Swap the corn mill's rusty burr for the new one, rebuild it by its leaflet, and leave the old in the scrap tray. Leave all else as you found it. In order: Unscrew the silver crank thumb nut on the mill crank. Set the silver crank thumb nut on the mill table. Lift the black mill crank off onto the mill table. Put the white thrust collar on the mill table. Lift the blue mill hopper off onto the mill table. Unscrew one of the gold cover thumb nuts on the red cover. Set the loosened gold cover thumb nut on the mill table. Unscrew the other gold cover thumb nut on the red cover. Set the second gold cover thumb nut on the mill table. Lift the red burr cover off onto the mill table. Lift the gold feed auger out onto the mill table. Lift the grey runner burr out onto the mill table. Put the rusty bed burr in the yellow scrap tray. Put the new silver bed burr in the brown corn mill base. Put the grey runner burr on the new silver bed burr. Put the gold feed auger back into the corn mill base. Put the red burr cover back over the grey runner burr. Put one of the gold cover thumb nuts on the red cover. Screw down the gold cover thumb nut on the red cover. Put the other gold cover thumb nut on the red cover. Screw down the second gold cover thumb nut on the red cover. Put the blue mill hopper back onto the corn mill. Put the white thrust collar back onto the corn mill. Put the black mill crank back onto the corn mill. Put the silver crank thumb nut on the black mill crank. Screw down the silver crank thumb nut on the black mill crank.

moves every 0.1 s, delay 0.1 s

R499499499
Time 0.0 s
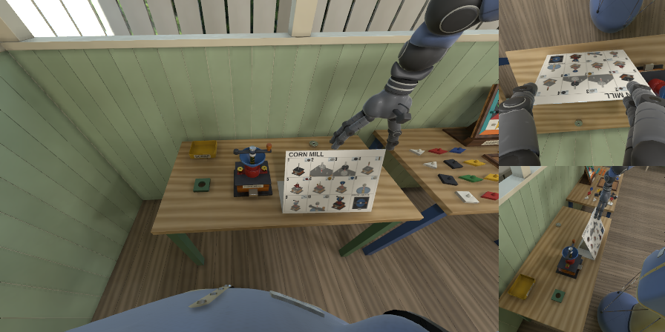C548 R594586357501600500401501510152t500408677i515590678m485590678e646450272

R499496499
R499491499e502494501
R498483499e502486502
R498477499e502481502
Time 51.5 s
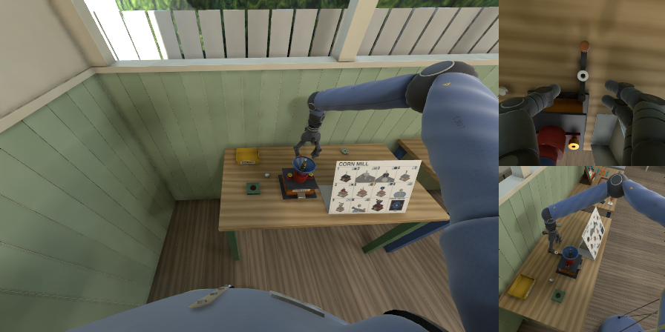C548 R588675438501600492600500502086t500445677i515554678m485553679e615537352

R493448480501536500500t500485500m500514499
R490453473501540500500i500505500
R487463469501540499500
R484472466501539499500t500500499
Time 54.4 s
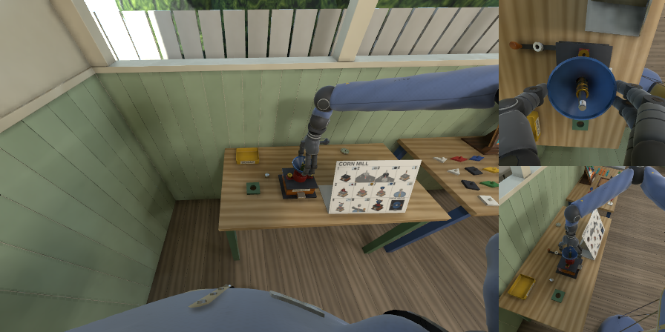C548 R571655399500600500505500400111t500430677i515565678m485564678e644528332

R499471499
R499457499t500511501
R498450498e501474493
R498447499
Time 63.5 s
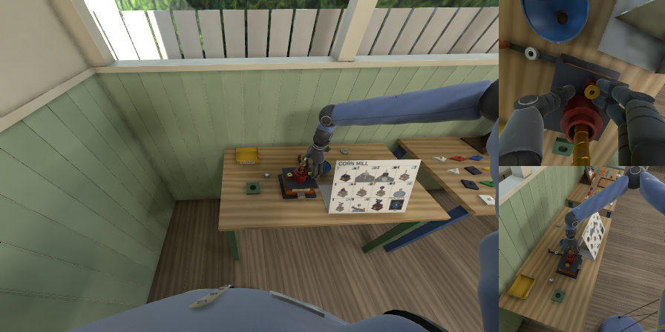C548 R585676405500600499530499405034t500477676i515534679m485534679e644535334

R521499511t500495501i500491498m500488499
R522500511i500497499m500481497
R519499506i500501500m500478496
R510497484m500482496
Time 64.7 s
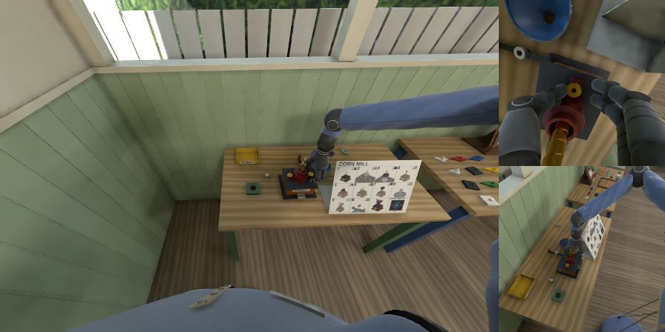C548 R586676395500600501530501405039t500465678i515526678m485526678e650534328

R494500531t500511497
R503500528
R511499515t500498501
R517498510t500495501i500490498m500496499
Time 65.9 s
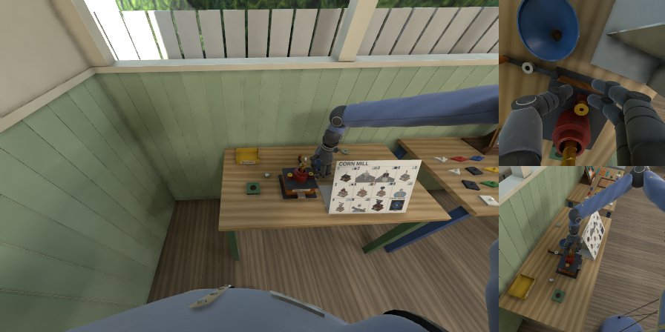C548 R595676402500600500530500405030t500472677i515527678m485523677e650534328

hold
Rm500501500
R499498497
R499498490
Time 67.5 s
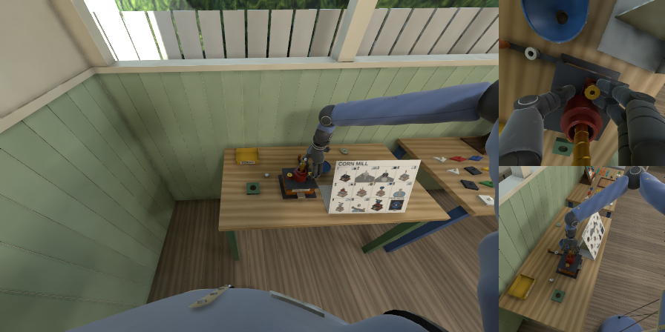C548 R585676405500600499530499405034t500477676i515534679m485534679e644536334

R521499511t500495501i500490499m500488498
R522499511i500497500m500481497e505500496
R519499506m500478496e506500495
R510497483i500502500m500481495e513497488
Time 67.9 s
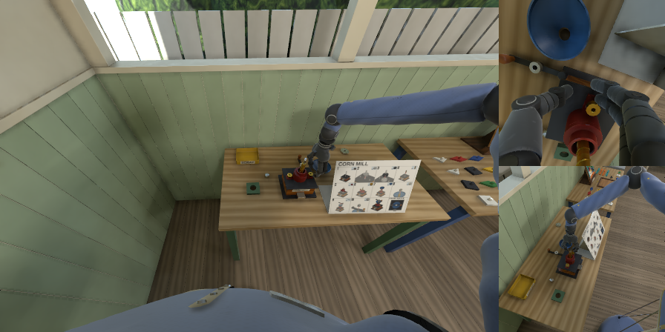C548 R593677408500600499530500405032t500472677i515525678m485531679e645536332

R499497461m500496499
R489496463m500504501
R484498477m500507502
R483499491
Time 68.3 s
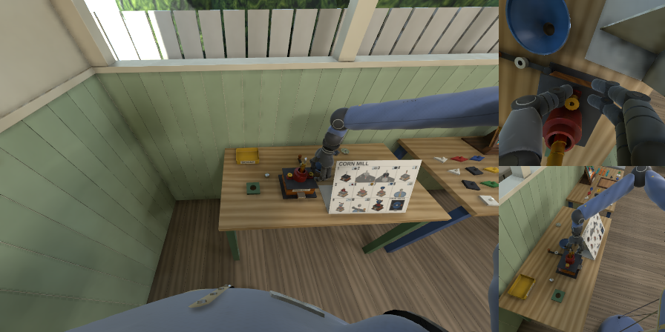C548 R593676397500600501530501405031t500471677i515526678m485523677e652534327

R480500495
R479500495t500508498
R481500498t500511498
R487500515t500513497
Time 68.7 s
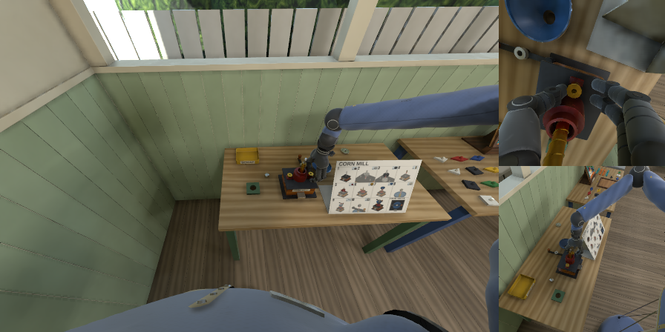C548 R586676395500600501530501405039t500465678i515526678m485526678e650534328

R495500531t500511497e480504518
R503500527e485502513
R511499516t500498500
R517499511t500495501i500490498
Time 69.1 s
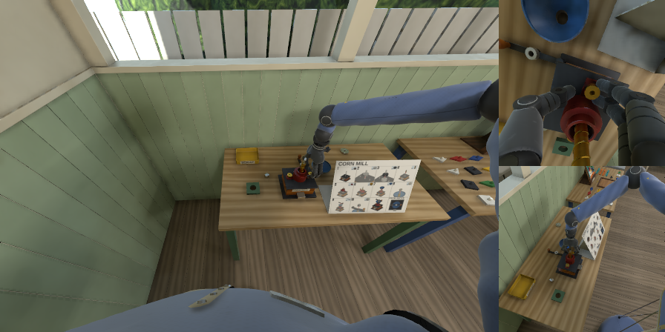C548 R585676405500600499530499405034t500477675i515534679m485534679e644535334

R521499511t500495502i500491498m500488498
R522499511i500497499m500481497
R519499508i500501500m500478496
R509498492m500482496
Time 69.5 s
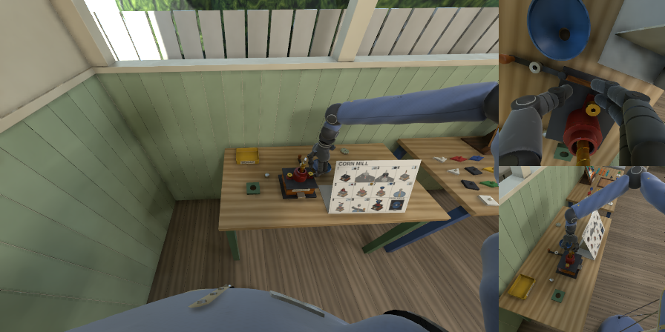C548 R593676408500600499530499405035t500472677i515525677m485535680e645535333

R500497477m500497499
R497496480m500504501
Rm500506502
hold
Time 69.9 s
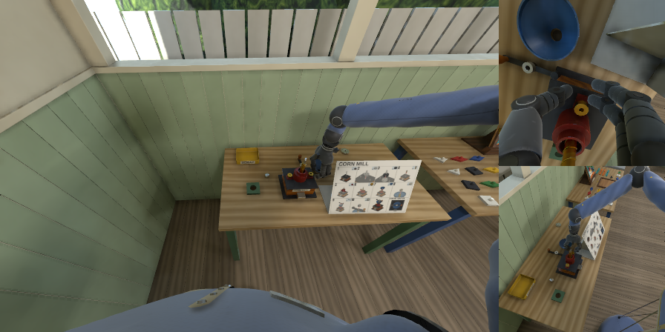C548 R595676402500600500530500405030t500472677i515526678m485523677e650535328

hold
Rm500501500
Rm500501500
R496498493
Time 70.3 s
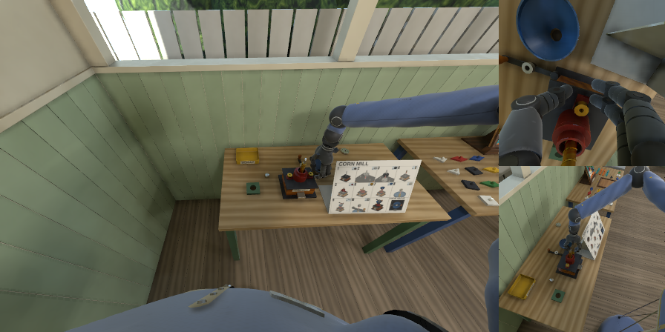C548 R595676402500600500530500405031t500472677i515526678m485526678e650535328

R491499482e502500498
R486499482
R484498491
R483499498
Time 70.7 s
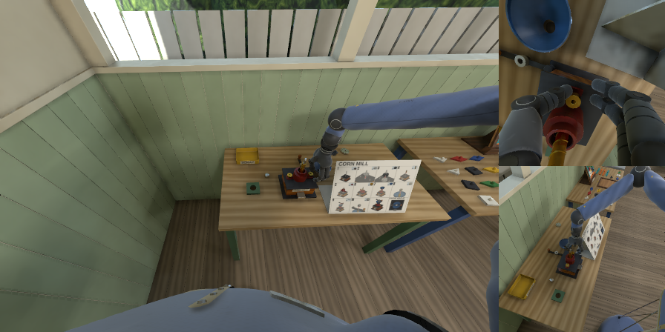C548 R592676398500600500530500405032t500472677i515526678m485526678e651534327

R481499496
R484499500t500505499
R491499512
R500499518t500504499
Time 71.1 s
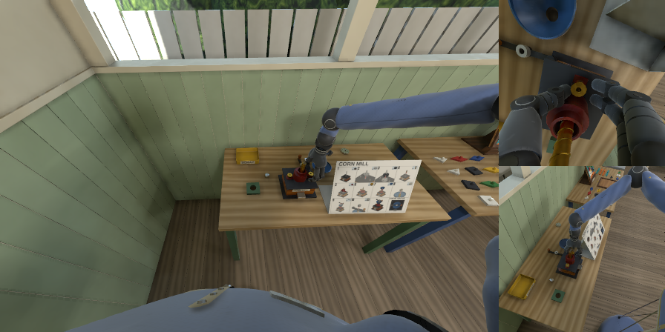C548 R585676397500600500530500405034t500470677i515526678m485526678e648534330

R508499512t500501500
R513498505t500499500
R515498503i500499500
R513498506m500496499
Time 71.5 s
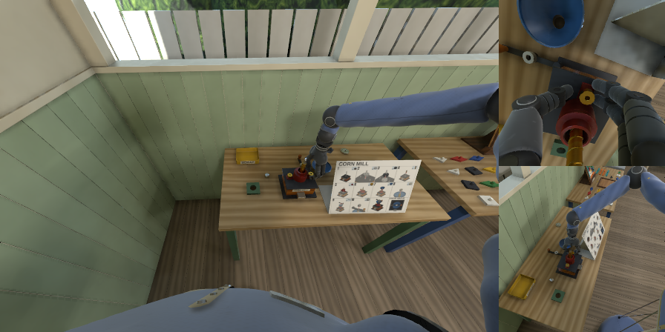C548 R589677403500600500530500405033t500473677i515527678m485531679e647535331

R511498510m500494499
R506498500m500493498e501499499
R499498478m500492498e511497490
R493497470m500494498
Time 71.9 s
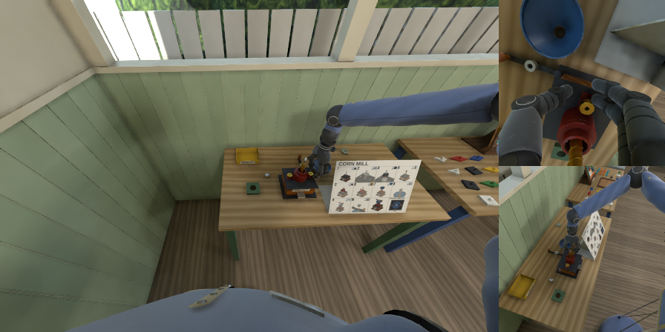C548 R592677403500600500530500405032t500472677i515527678m485527678e647535330

R488498483m500499500
R484499496m500502501
R481500497t500504499
R484499501t500505499
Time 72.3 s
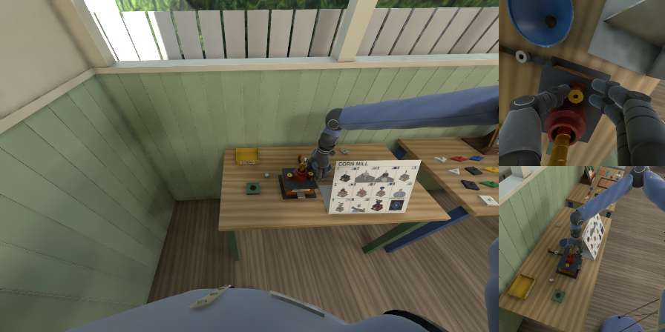C548 R588677398500600501530501405035t500468677i515527678m485525678e649535329

R491499513t500506498m500501500
R499498517
R508499511t500501500
R513498505t500499501
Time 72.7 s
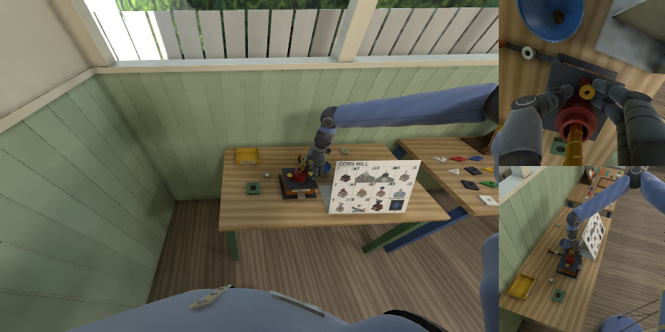C548 R586677402500600500530500405031t500474676i515528678m485526678e646535332

R515498503
R513498507e501500499
R511499511m500495499e498501502
R506498500m500494499e501500499
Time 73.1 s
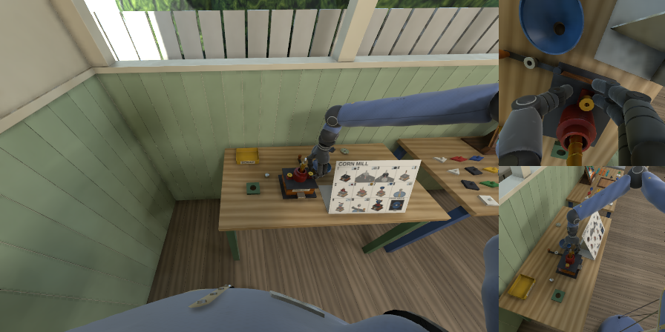C548 R591677405500600500530500405034t500472677i515527678m485531679e647535331

R499498477m500492499
R492498470m500494499
R487497483m500499500
R483498496m500502500
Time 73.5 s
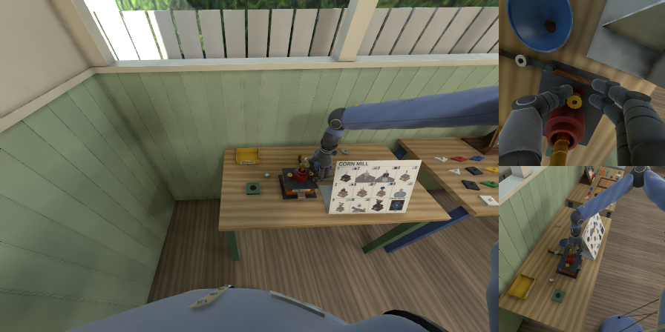C548 R591676397500600501530500405033t500470677i515527678m485524678e651534327

R481500497
R485499501t500505498
R491499513t500506498
R500499517
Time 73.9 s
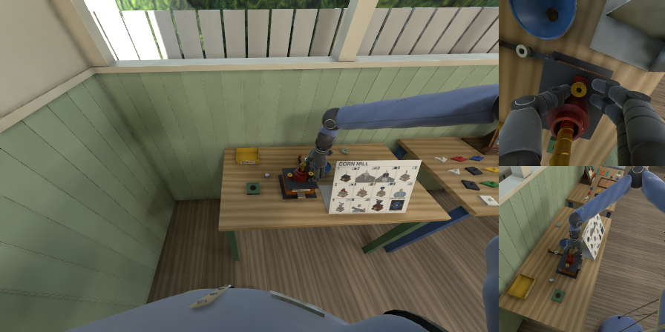C548 R585676398500600500530500405032t500471677i515527678m485526678e648535330

R508499511t500501500
R512498505t500499501
R514498503e502499498
R513498507
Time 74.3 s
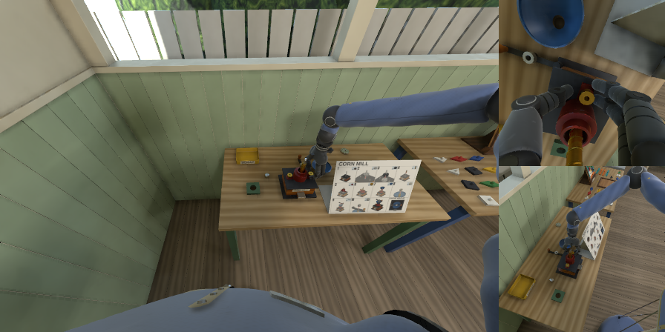C548 R589676403500600500530500405033t500473677i515527678m485531679e647535331

R511498511m500495499
R507498505m500493499
R504497492
R499495484500504500500m500495499
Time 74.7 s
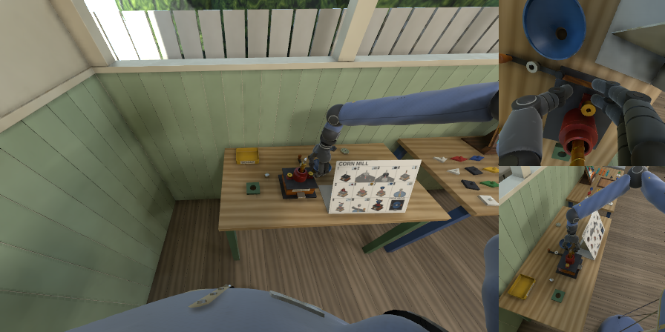C548 R593676405500600500530500405032t500472677i515527678m485527678e647534331

R489494485500510500500m500499500
R482496491500512500500m500502500
R480498495500511500500
R485499498500508500500
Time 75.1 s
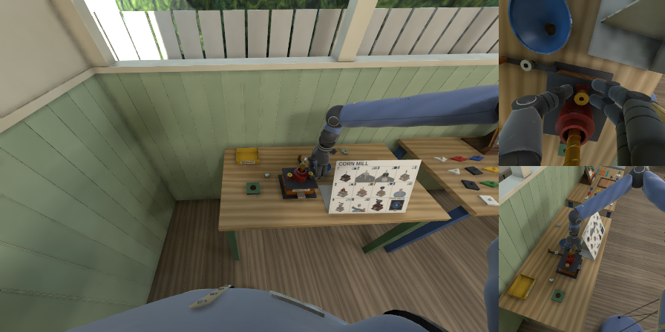C548 R589675400500600500517500402031t500472677i515527678m485525678e649535329

R493498499
hold
hold
hold
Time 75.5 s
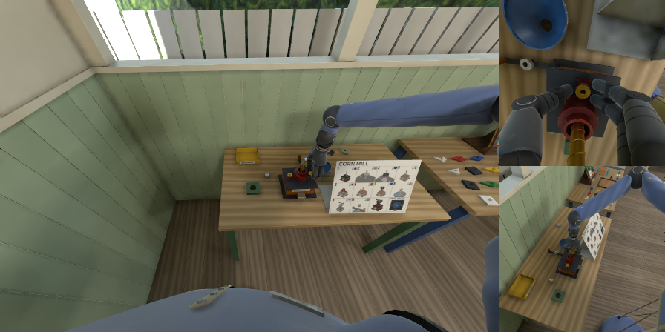C548 R586675400500600500512500401032t500472677i515527678m485526678e648536330

R499499499t500505500i500496500m500496500
R499500499t500506500i500495500m500495500
R499500499t500506500m500495500
R499500499t500506500i500495500m500495500
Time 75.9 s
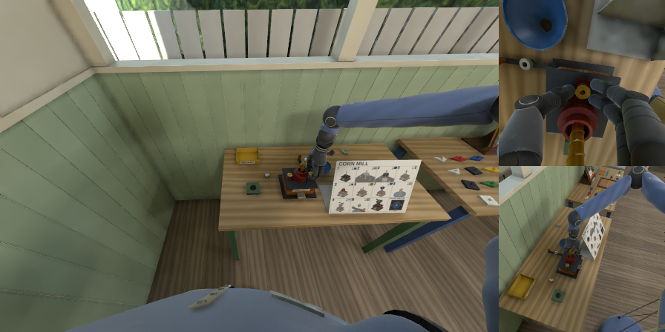C548 R586675400500600500512500401024t500477677i515523678m485523678e648536330

R499500499500498500500t500500499i500495500m500495500
R499500499500494500500t500499499i500495500m500495500
R499499499500485500500t500504499i500499500m500499500e495496504
R498498499500475500500t500509498i500498499m500498499
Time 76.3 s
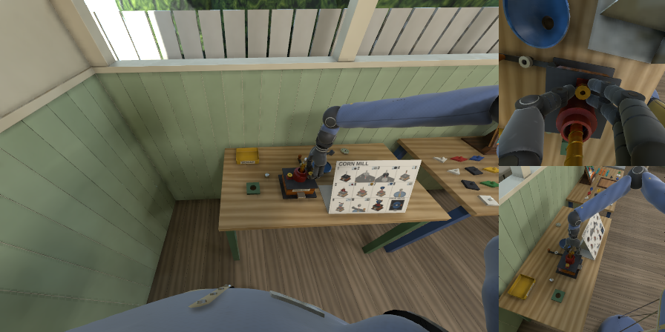C548 R586676400500600500516500401019t500477677i515520678m485519678e648536330

R498498499500469500500t500513496i500495498m500495498
R499498499500469500500t500512496i500492497m500492497e499500501
R499496499501480500500t500512496i500492497e503506498
R499495498i500492497m500492497e503509498
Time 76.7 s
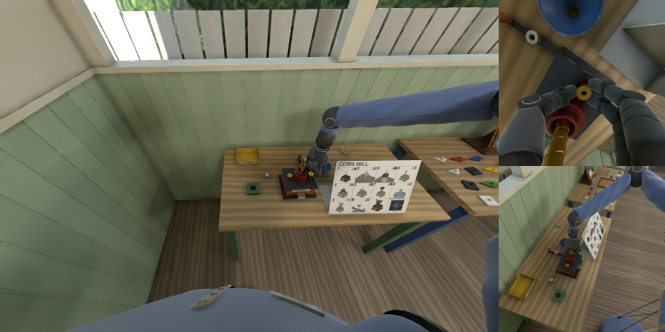C548 R586676400500600500558500419016t500481676i515520678m485519678e647533331

R499495498500499500500t500509497i500494498m500493497e503507498
hold
Ri500493498
Rt500510496i500492497m500492497
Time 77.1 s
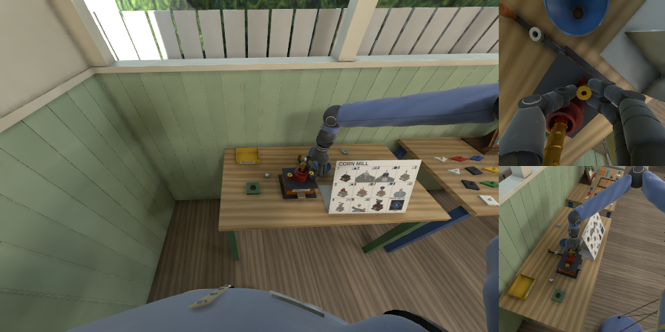C548 R586675400499600500560500420016t500481676i515519678m485519678e648535330

hold
hold
R499495499
R499484499
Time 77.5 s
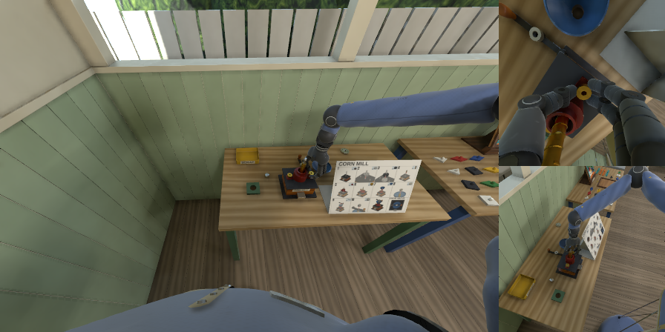C548 R586674400499600500560500420015t500481676i515519678m485519678e648535330

R499472499
R498459500500503499500
R498451501500507499500
R496445503499513500500e500475495
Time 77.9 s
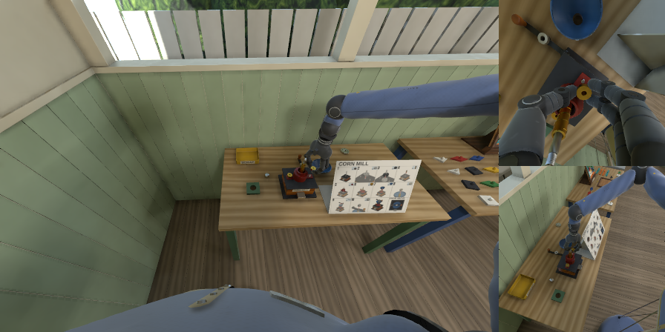C548 R586661400500600501558500418015t500481676i515519678m485519678e649529328

R493442506499518500500e497474497
R487444514499522500500e489477504
R480452521499525500500
R471475530499528499500
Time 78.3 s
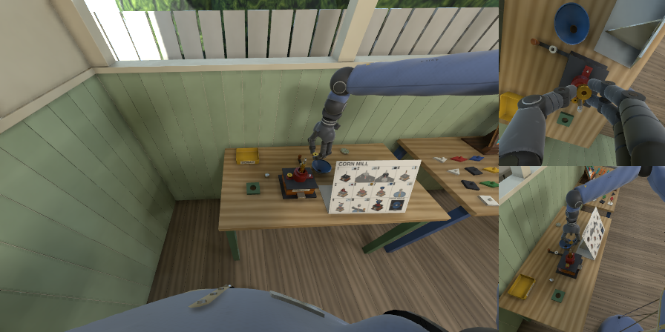C548 R582638405499600500532500405015t500481676i515519678m485519678e649518326

R465499537500530499500
R465523537500531500500
R469537532500532500500
R474545526500533500500e468537528
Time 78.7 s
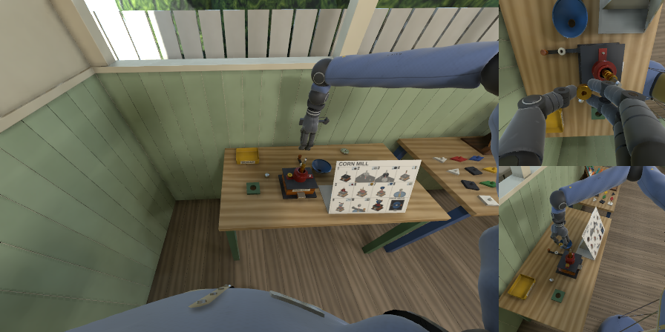C548 R569640419500600499488499401015t500481676i515519678m485519678e635521338

R477548522501532499500
R480551520502531499500
R481554517502530500500
R485556514501529500500
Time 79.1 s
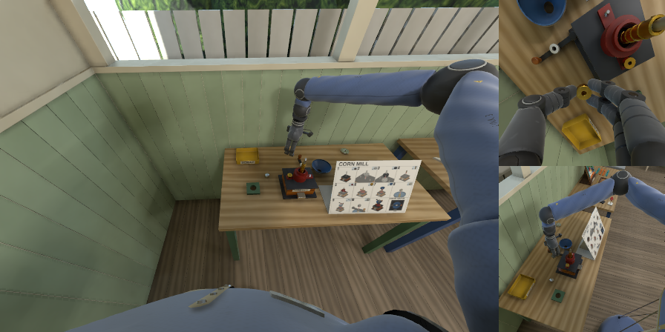C548 R561659429500600499448499414015t500481676i515519678m485519678e622537348

R488557511501526500500
R490556508501523500500e479545508
R494553505502519500500e482539506
R496543502502513500500
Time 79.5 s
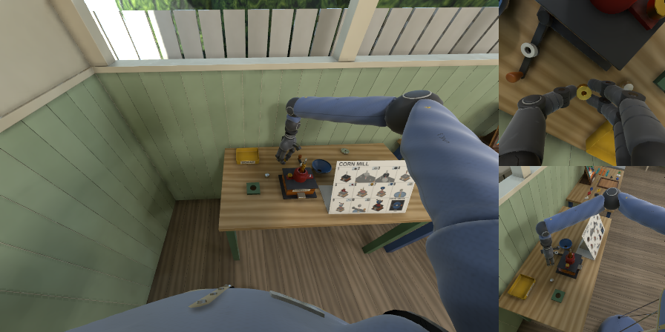C548 R555686435500600498417499444015t500481676i515519678m485519678e612556353

R498533500502509500500
R499524499
R499518499
R499509499
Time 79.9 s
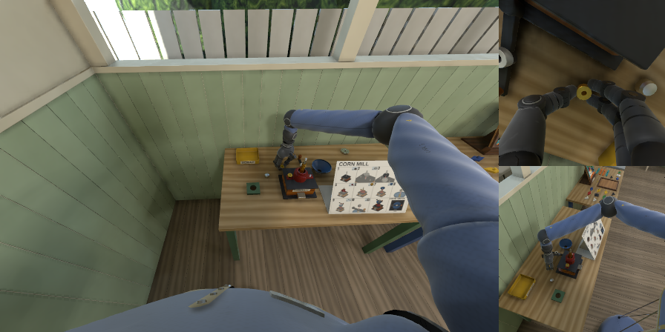C548 R554699435500600500411499454015t500481676i515519678m485519678e608567354

hold
hold
hold
Rt500505499i500496499m500496499
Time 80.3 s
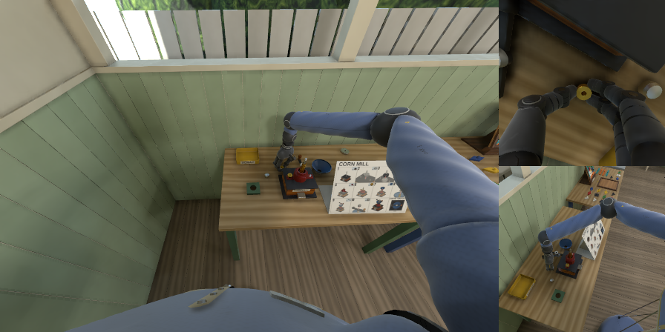C548 R554702435500600500412500453015t500481676i515519677m485519678e608569354

R499498499t500499500i500499500m500499500
R499497499t500499500i500502500m500502500
R500495500t500498500i500503500m500503500
R500484500t500497500i500504500m500504500
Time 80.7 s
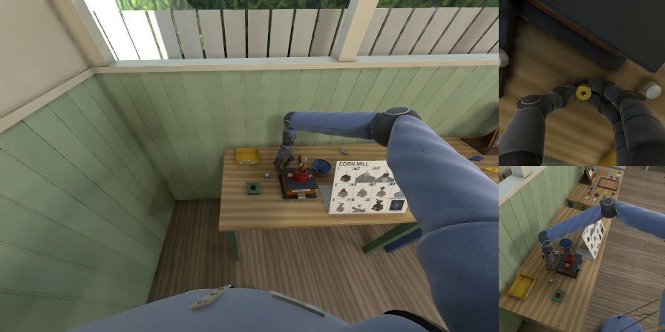C548 R554701435500600500412500453019t500479677i515520678m485520678e608568353

R499469499500502500500t500494500i500506500m500506500
R499454497499512500500m500504500
R499445496499524500500i500503500m500503500e511478497
R498440493499534500500e512477497
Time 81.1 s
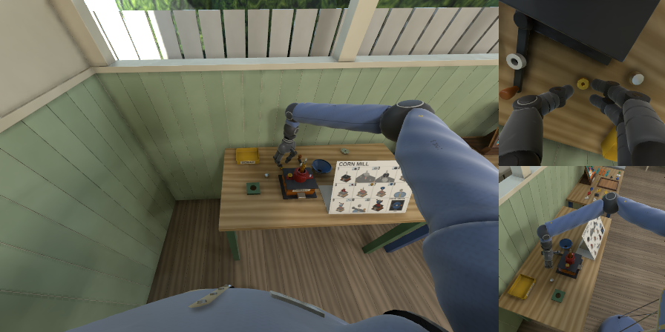C548 R554687435499600500407500464030t500473677i515526678m485526678e612563353

R497440488499540500500t500499500
R497445483499542500500
R496451478499542500500
R495462472498539500500e515492492
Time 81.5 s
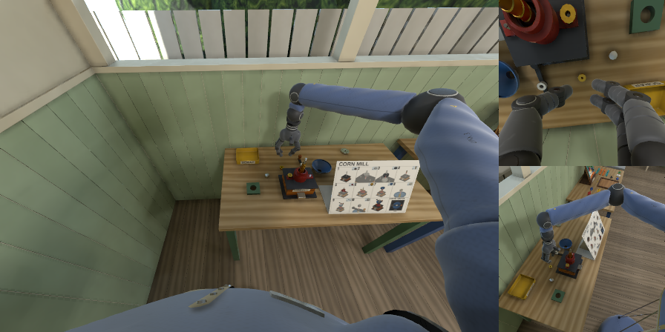C548 R554663430500600501402499522031t500472677i515526678m485526678e620553349

R493471467498537500500e515493491
R492480463498535500500
R492491458499535500500e515482491
R491503454499534500500e514477492
